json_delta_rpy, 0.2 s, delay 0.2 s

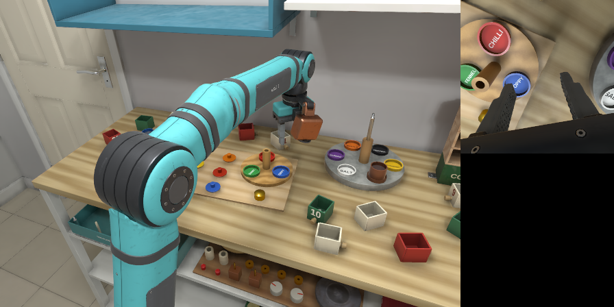R 688 -337 115, 0 0 -100, 36 -93 0, 57. Camera -154 -244 641, 82 10 -57, 8 -100 -6

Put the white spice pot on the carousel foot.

{"arm": {"position": {"x": 14.3, "y": 43.5, "z": -1.1}, "rotation": {"roll": -0.1, "pitch": 0.4, "yaw": 6.8}}}
